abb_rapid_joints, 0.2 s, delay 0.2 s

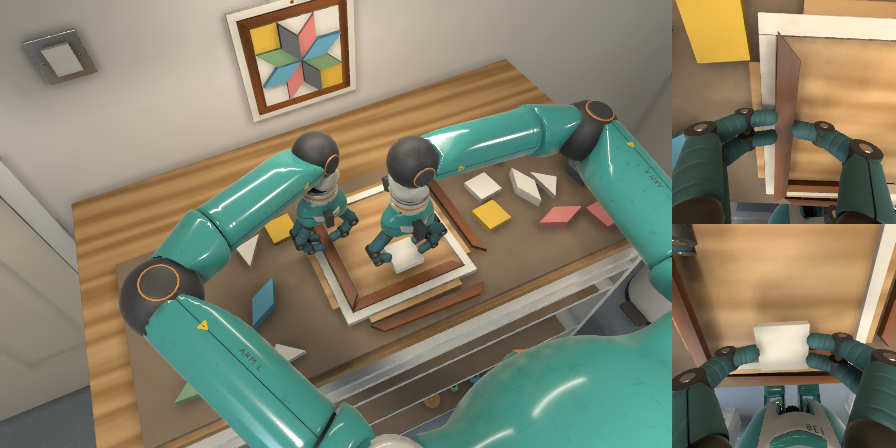R joints 116 37 -66 102 -83 99 1, 424 22 67, -1 0 -100, 1 -100 0, 46, tips 0 -33 131, 12 30 131, -12 30 131. L joints 122 61 -86 98 -77 84 -27, 521 136 44, 0 1 -100, -1 -100 -1, 13, tips 0 16 129, 12 -14 131, -12 -14 131. Torso joints 391. Base. Camera 42 270 778, 56 -18 -81, -39 -92 -6
T_ROB_R: MoveAbsJ [115.7,37.0,-65.5,102.5,-83.0,98.6,1.1], vmax, fine, tool0;
T_ROB_R: g_MoveTo 46.3;
T_ROB_R: Set_thumb [0.0,-33.5,130.9];
T_ROB_R: Set_index [11.5,29.9,130.5];
T_ROB_R: Set_middle [-11.5,30.0,130.5];
T_ROB_L: MoveAbsJ [121.5,60.6,-86.3,98.4,-76.8,84.2,-27.3], vmax, fine, tool0;
T_ROB_L: g_MoveTo 13.2;
T_ROB_L: Set_thumb [0.0,16.3,129.5];
T_ROB_L: Set_index [11.5,-14.0,130.7];
T_ROB_L: Set_middle [-11.5,-14.0,130.5];
Set_torso [391.3];
Set_base [0.0,0.0,0.0];

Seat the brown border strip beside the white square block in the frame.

T_ROB_R: g_MoveTo 31.2;
T_ROB_R: Set_thumb [0.0,-27.2,129.2];
T_ROB_R: Set_index [11.5,25.4,129.4];
T_ROB_R: Set_middle [-11.5,24.4,128.6];
T_ROB_L: MoveAbsJ [120.6,60.6,-86.4,98.1,-77.1,83.5,-27.2], vmax, fine, tool0;
T_ROB_L: g_MoveTo 0.0;
T_ROB_L: Set_thumb [0.0,10.1,125.6];
T_ROB_L: Set_index [11.5,-9.3,128.8];
T_ROB_L: Set_middle [-11.5,-9.1,127.8];
Set_base [0.0,0.1,0.0];
